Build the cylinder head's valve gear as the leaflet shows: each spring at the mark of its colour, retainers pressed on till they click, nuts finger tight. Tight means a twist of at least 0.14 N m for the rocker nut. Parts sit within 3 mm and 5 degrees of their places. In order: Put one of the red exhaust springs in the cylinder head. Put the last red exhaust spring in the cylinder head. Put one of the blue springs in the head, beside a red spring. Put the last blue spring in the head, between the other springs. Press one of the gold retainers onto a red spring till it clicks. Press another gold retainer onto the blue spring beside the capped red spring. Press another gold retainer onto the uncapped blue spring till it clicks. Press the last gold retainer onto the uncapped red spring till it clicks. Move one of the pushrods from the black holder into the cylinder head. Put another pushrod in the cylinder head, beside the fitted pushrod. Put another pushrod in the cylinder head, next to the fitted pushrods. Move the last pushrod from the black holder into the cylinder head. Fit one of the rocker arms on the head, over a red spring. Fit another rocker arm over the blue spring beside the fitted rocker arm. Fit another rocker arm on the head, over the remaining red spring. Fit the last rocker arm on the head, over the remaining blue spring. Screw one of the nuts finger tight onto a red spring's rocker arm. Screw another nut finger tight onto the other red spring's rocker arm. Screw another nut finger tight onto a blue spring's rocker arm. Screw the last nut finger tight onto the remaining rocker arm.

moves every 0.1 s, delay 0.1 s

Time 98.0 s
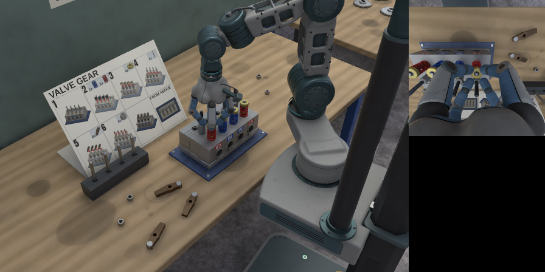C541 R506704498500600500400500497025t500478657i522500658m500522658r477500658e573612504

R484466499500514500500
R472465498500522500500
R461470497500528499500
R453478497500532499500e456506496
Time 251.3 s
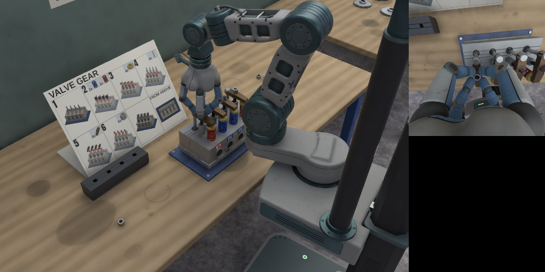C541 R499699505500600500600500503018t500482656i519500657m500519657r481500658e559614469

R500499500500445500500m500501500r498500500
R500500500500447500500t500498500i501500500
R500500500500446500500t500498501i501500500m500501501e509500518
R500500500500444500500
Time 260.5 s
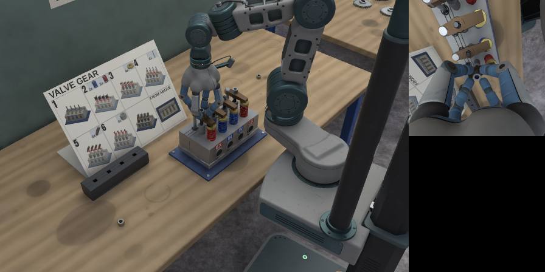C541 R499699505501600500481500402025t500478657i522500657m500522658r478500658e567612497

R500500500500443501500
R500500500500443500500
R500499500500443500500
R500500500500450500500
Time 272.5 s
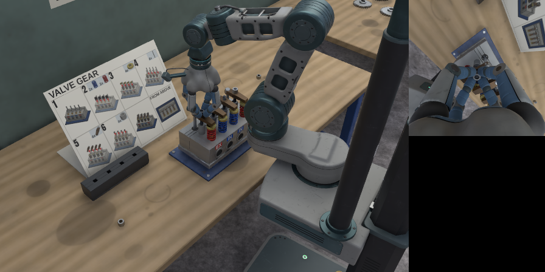C541 R499699505500600499570500571013t500485657i516500658m500516657r483500657e560614472

R501499500501557500500e494499487
R501499500500556500500
R501499500500548500500
R501499500500537500500
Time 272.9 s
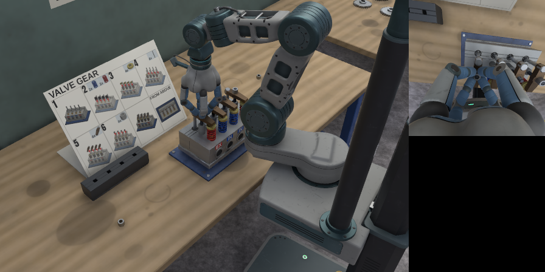C541 R499700505500600500600500504013t500485657i516500658m500516657r483500657e557614467

R501499500500521500500
hold
hold
hold
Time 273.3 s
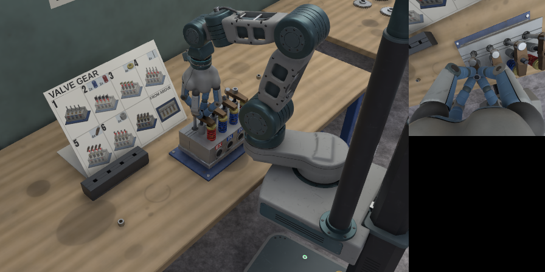C541 R499700505500600500595500469013t500485657i516500657m500516657r483500657e555613465

R501499500500496500500t500506497i492500496m500492496r507500497
R501499500500492500500t500501500i499500500m500499500r499500500
R500499500500483500500t500498500i502500500m500502500r498500500
R500499500500472500500t500496500i504500500m500504500r496500500
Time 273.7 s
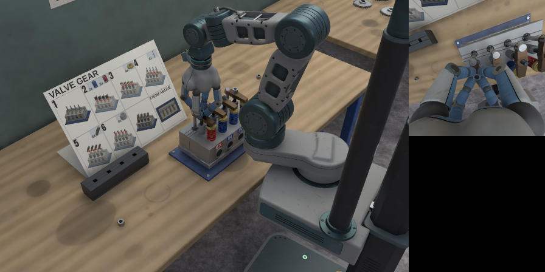C541 R499699505500600500597500477014t500484657i516500658m500517658r482500658e556613465

R501500500500459500500t500496499i505500499m500504499r496500499
R501500500500450500500t500497500r497500500
R500500500500446500500t500498500r499500500
R500500500500445500500m500501500
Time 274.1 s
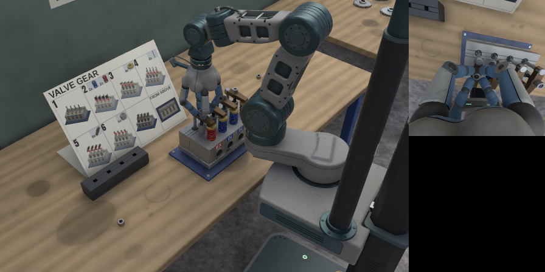C541 R499699505500600500595500530022t500480657i521500657m500521657r479500657e558614468

R500500500500445500500t500499500
R500500500500445500500
R500500500500445500500
R500499500500445500500r499500500
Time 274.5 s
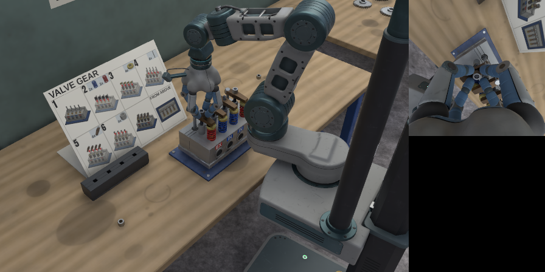C541 R499699505500600500532500595024t500479657i522500657m500522657r479500657e562614476

R500499500500445500500
R500500500500445500500t500499500
R500500500500445500500
R500500500500445499500
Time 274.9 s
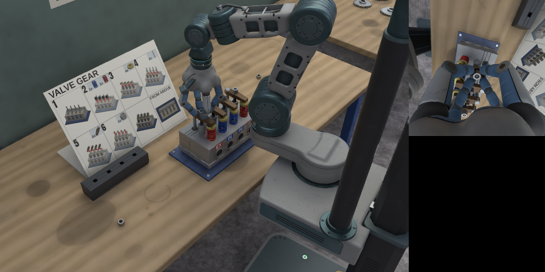C541 R499699505500600501461499592024t500479657i522500657m500522657r478500657e565614481

R500500500500445499500
R500500500499446500500
R500500500499454500500
R500500501500465500500
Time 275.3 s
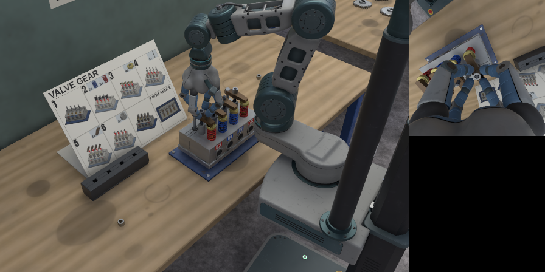C541 R499699505500600500406500534025t500478657i522500657m500522657r478500657e566613487

R499500500500481500500
R500500500500494500500
hold
hold
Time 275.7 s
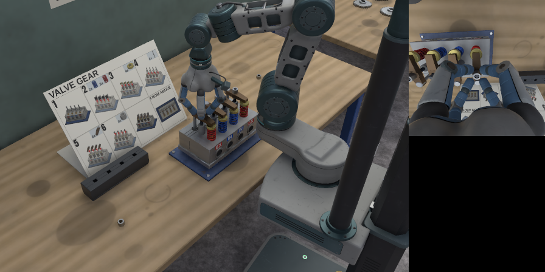C541 R499699505500600500400500501025t500478657i522500657m500522657r478500657e566613489

R500500500500503500500t500504500i496500500m500496500r505500500
R500500500500507500500
R500500500500515500500t500504500i496500500m500495500
R500499500500524500500t500504500i496500500m500495500r505500500
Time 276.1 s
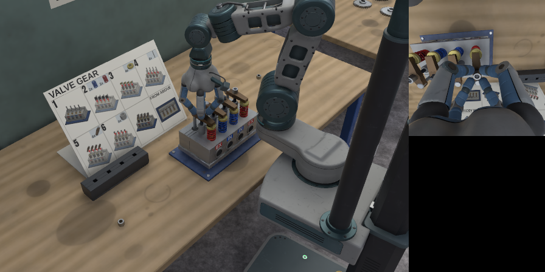C541 R499699505500600500400500506020t500480657i520500657m500519657r481500657e566613489

R500499500500535500500t500504500i496500500m500495500r505500500
R500500500500544500500t500505500i501500500m500500499r501500500
R500500500500548500500t500502499i496500498m500496498r504500498
R500501500500549500500t500505497i490500495m500491495r510500495
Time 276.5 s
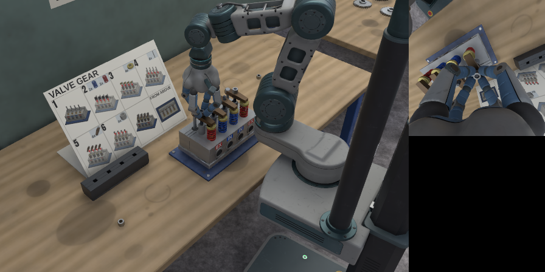C541 R499699505500600500415500553015t500483658i518500658m500517658r483500658e566613485

R500500500500549500500t500507495i484500492m500485493r515500492e497501490
R500500500500548500500
R500500500500542500500t500507496i486500493m500487494
R500499500500535500500m500488494
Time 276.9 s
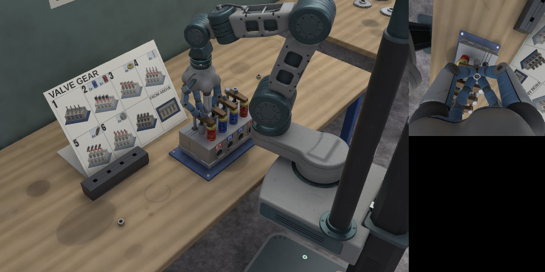C541 R499699505500600500480500598012t500484657i517500657m500515657r484500657e564614479

R500499500500526500500
R500499500500518500500
R500499500501510500500
hold
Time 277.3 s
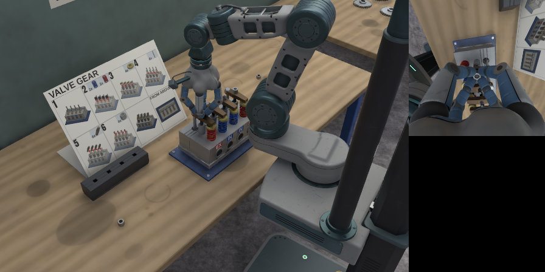C541 R499699505500600500514500599012t500484657i517500657m500515657r484500657e563614477

R500499500500500500500
hold
hold
hold
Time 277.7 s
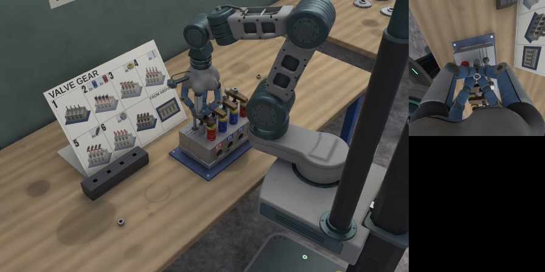C541 R499699505500600500517500599012t500484657i517500657m500515657r484500657e563614477

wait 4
R500499500500502500500t500512494i478500488m500480489r522500487
R500499500500504500500t500518489i469500479m500471481r531500479
R500499500500507500500t500519489m500471480r531500478
R500498500500510500500i469500479
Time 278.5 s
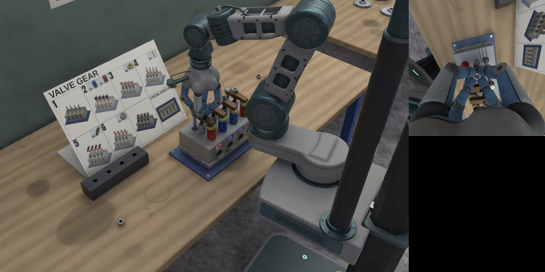C541 R499699505500600500521500598011t500485656i517500657m500515657r484500657e562614476

R500498500500513500500
R500498500500516500500
R500498500500517500500
R500498500500517500500
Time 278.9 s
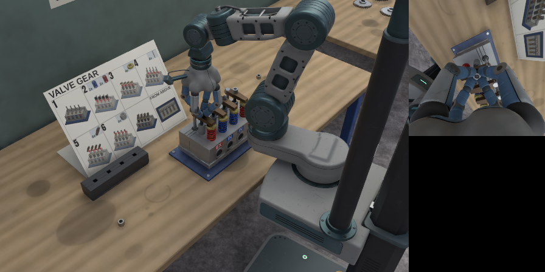C541 R499699505500600500541500591011t500485656i516500657m500515657r484500657e562614475

R500498500500517500500
R500498500500517500500
R500498500500517500500
R500498500500517501500
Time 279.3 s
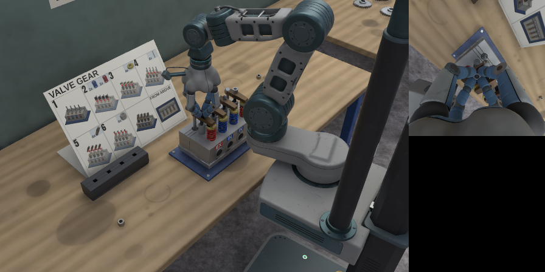C541 R499699505500600500563500578011t500485656i516500657m500515657r484500657e560614472

R500498501500517501500
R500498501500517500500
R500498500500517500500
R500498500500517500500
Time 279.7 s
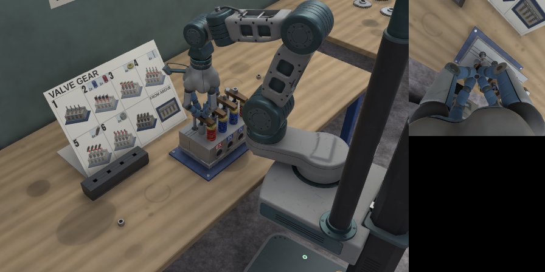C541 R499699505500600500582500557011t500485656i516500657m500515657r484500657e559614470

R500498500500517500500
R500498501500517500500
R500498501500517500500
R500498501500518500500
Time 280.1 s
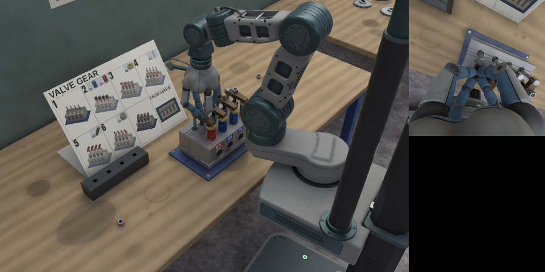C541 R499699505500600500593500537011t500485656i516500657m500515657r484500657e558614468

R500498501500518500500
R500498500501517500500
R500498500501512500500
R500498501500508500500
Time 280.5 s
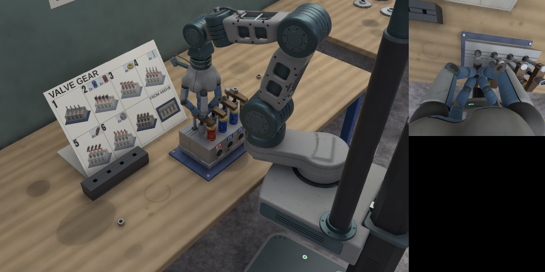C541 R499699504500600500599500513011t500485656i516500657m500515657r485500657e557614466

R500498501500507500500e501500502
R500498501500507500500
R500498501500506500500
R500498500500506500500
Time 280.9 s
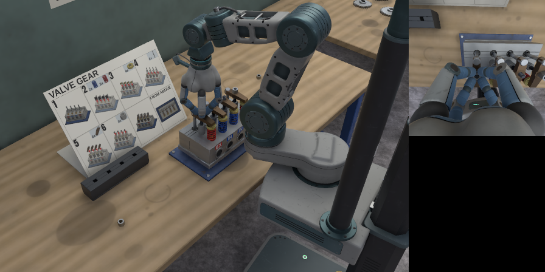C541 R499699505500600500600500502011t500485656i516500657m500515657r485500657e556614466

R500498500500506500500
R500498501500506500500
R500498501500506500500
R500498500500506500500
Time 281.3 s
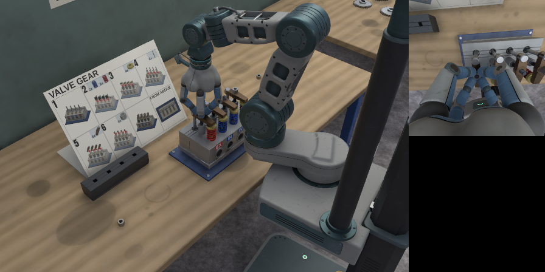C541 R499699505500600500600500494011t500485656i515500657m500515657r485500657e556613466

R500498500500507500500
R500498500500507500500
R500500500500500500500
hold
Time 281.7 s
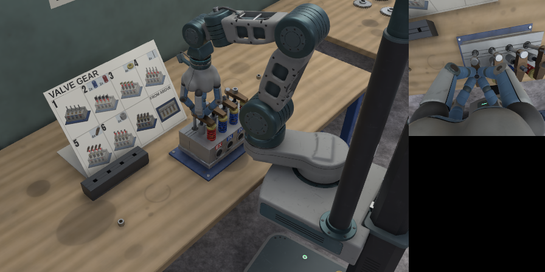C541 R499699505500600500599499488011t500485656i516500657m500515657r485500657e556613465

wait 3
R500498500t500516491i473500482m500473483r528500481
R500497500t500507496i487500493m500487493r513500493
Rt500499500i501500500m500501500r499500500
Rt500497500i503500500m500503500r497500500
Rt500497500i504500500m500504500r497500500
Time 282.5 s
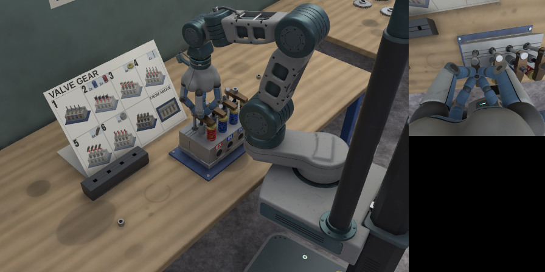C541 R499699505501600500600499490013t500484656i516500657m500516657r484500657e556613465

hold
R500499500
R500492500t500498500m500502500r498500500
R500485499500499501500t500498501i501500500m500502500r497500500
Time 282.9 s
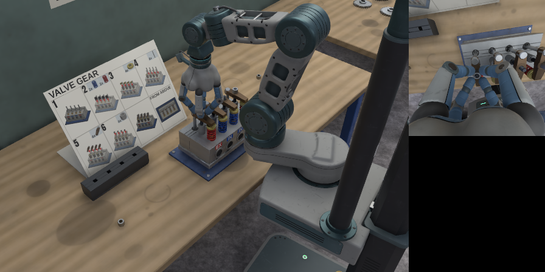C541 R499698504501600500599499490020t500481656i520500657m500520657r481500657e556614465

R496482494500495501500t500498501i502500500
R489482487500489500500t500498501
R479488475500480499500
R472496466500472499500
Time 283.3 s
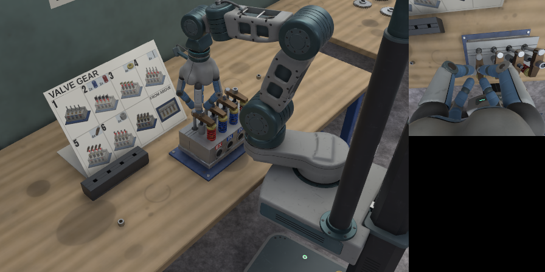C541 R496691500499600500600501502024t500479657i522500657m500522657r478500657e557614464

R471503465500467500500
R472507467500465501500
R474509469499464501500
R476510470499464500500
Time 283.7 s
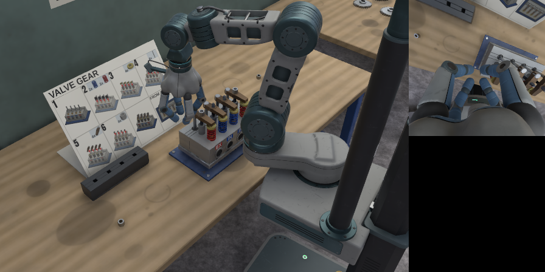C541 R485692487500600501590500544025t500478657i522500657m500522657r478500657e552612466

R477511473500464500500
R479512474500464501500
R479512475499464501500
R480513475499465500500
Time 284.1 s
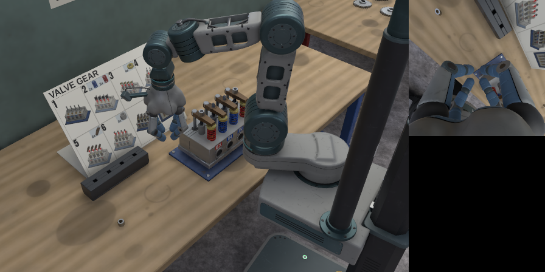C541 R474697473500600501548499588025t500478657i522500657m500522657r478500657e541612467

R480513476499465500500
R480513476500465501500
R480514476500464501500
R479515475499464501500
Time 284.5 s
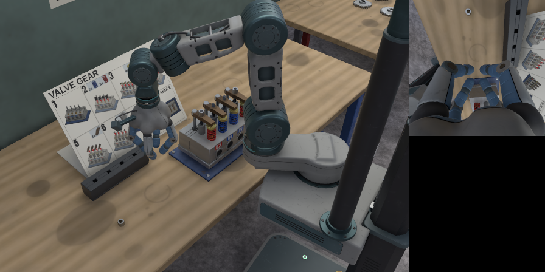C541 R466702464501600500503500600025t500478657i522500657m500522657r478500657e533612467

R479516475499465501500
R479516475500465501500
R478518473500464500500
R478520472500464500500
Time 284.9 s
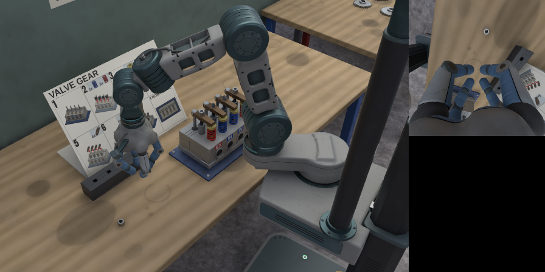C541 R457709453500600500451500587025t500478657i522500657m500522657r478500657e522615463

R477522472499466501500
R477523473499469501500
R481524478500475501500
R486523483500481501500
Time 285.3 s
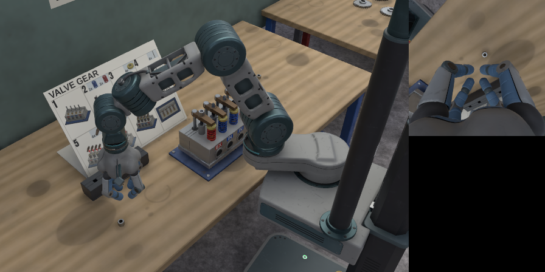C541 R446720439501600500412500547025t500478657i522500657m500522657r478500657e506623456

R493517491499488501500
R496512496499493501500
R499506499500497500500
R500502500
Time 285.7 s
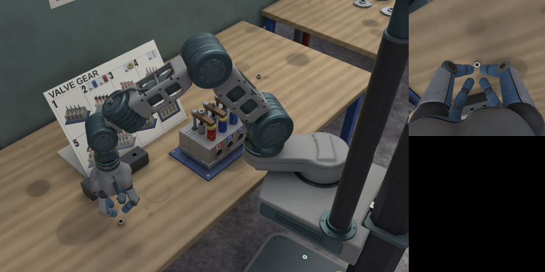C541 R443727435500600500405500532025t500478657i522500657m500522657r478500657e503625454

hold
hold
hold
hold
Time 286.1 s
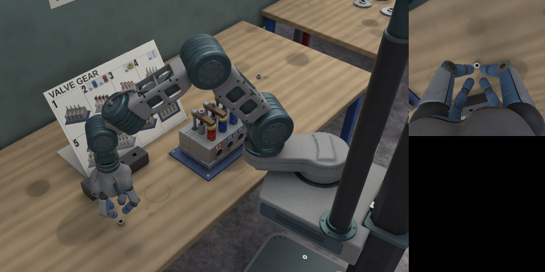C541 R443727435500600500405500532025t500478657i522500657m500522657r478500657e502626454

R500507500
R500514500
R500521501
R501525501
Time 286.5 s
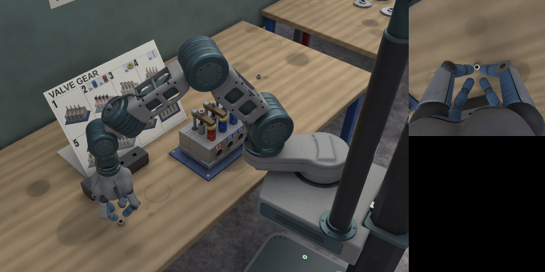C541 R443731435500600500405500532025t500478657i522500657m500522657r478500657e501627453

R501524501
R500520501
R500514501
R500509500
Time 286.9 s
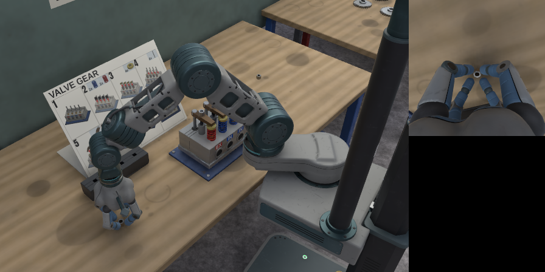C541 R443741436500600500405500532025t500478657i522500657m500522657r478500657e497631452

R500504500
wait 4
R500501500
hold
hold
Rt500505500i496500500m500496500r504500500
hold
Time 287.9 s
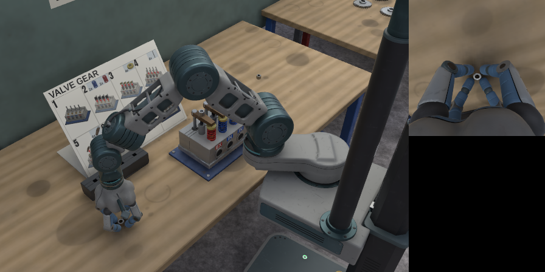C541 R443743436500600500405500532024t500478657i522500657m500522657r478500657e496632452

Rm500496500
Rt500505500i496500500m500496500r504500500
Rt500505500i496500500m500496500r504500500
Rt500501500i501500500m500496500r499500500
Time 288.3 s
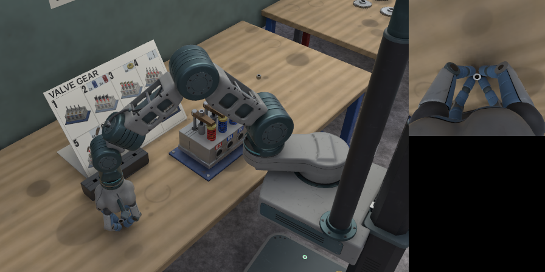C541 R443743436500600500405500532016t500483657i519500657m500518657r482500657e496632452

Rt500502498i496500498m500496498r504500498
Rt500505496i492500495m500492495r509500495
Rt500508496i487500494m500489494r513500494
Ri489500494m500489494
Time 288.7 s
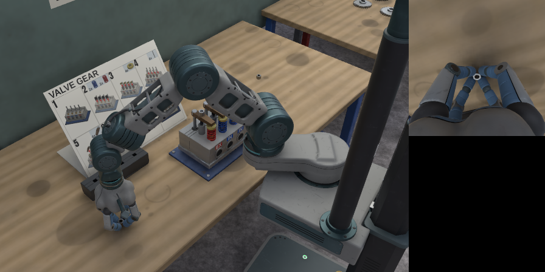C541 R443743436500600500405500532013t500484657i518500657m500516657r483500657e496632452

Ri489500495r511500495
R500496500500499500500
R501487501500498500500
R506477507500494500500
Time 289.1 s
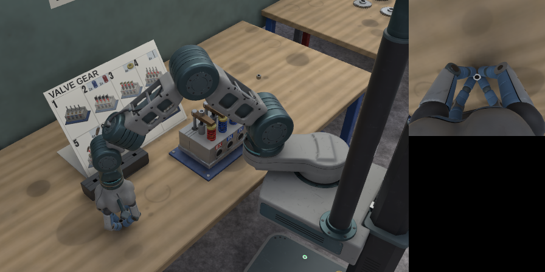C541 R443742436500600500405500531012t500485657i517500657m500516657r483500657e496631452

R514470517500486500500
R521467526500479500500
R527467532500472500500
R530469535500467499500
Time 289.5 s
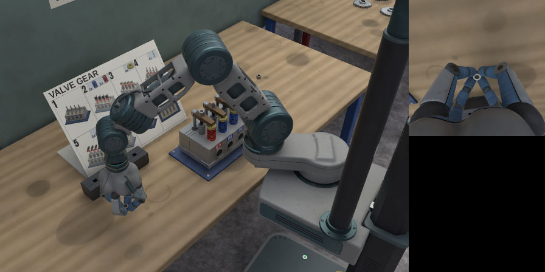C541 R448730442499600500401499513012t500485657i517500657m500516657r483500657e505623458

R530471536500464499500
R530473535500463499500
R529474534500462499500
R528476533501462499500
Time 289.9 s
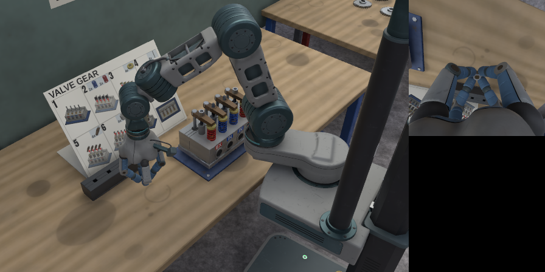C541 R461718457499600500408499461012t500485657i517500657m500516657r483500657e522615471

R527477533501462499500
R527478532500462499500
R527478532500462499500
R527479532501462499500
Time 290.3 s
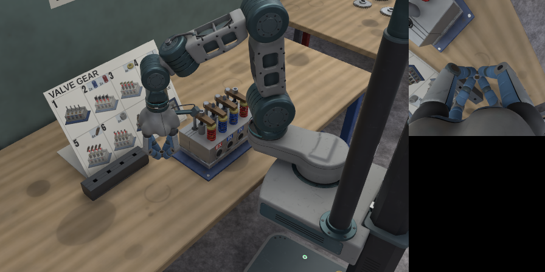C541 R473707472499600500443499418012t500485657i517500657m500516657r483500657e538612482

R527479532501462499500
R528479534500462499500
R529480535500462499500
R531480536500462499500
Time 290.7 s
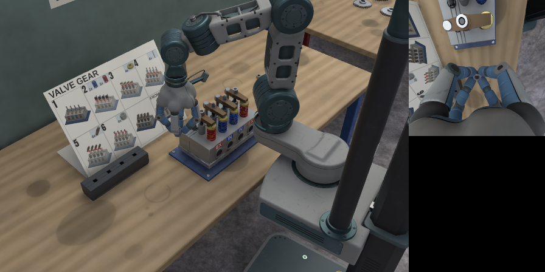C541 R485698486499600500497500400012t500485657i517500657m500516657r483500657e554612491

R532480538500463500500
R532483539500465500500
R532487538501469499500
R527495532501476499500
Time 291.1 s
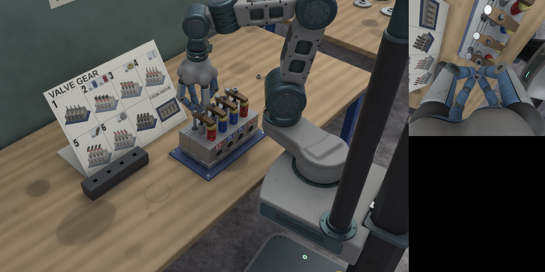C541 R498690502499600499550500414012t500485657i517500657m500516657r483500657e569612496

R521506524500482500500
R513513516500488500500
R506514507501492499500
R501510502501496499500
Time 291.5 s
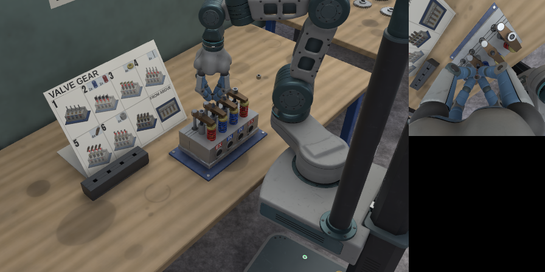C541 R508691514499600499573500432012t500485657i517500657m500516657r483500657e577613498

R500504500
hold
hold
hold
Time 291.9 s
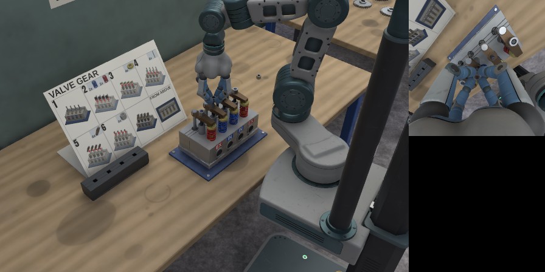C541 R508694514500600500575500434012t500485657i517500657m500516657r483500657e577613499

hold
R500500500
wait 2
R500501500
R499503501
R499505501
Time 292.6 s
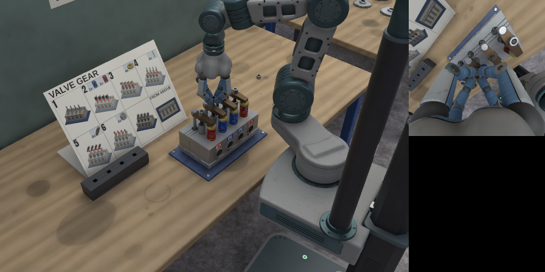C541 R508695514500600500575500434012t500485657i517500657m500516657r483500657e576613499

R500505500
R500505500
R500505500
R500505500
